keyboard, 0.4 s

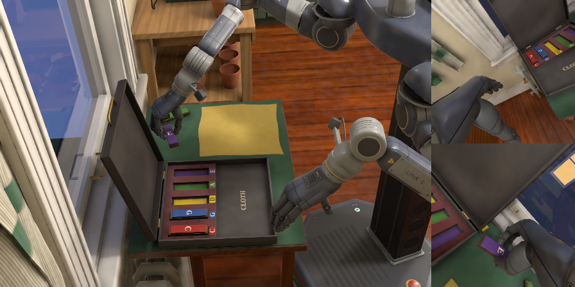R -201 1011 1218, 0 100 0, -95 0 -32, 21, tips 15 28 124, 24 64 125, 6 63 125, -10 41 58, -22 41 53. L 132 888 771, 0 100 0, 99 0 15, 96, tips 15 12 123, 21 -106 124, 4 -106 125, -13 -107 122, -28 -104 102. Base. Camera 1092, -4 66 75, 100 6 0

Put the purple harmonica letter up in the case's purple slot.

R> d37 s26 q17 x15 little 0 1 -2
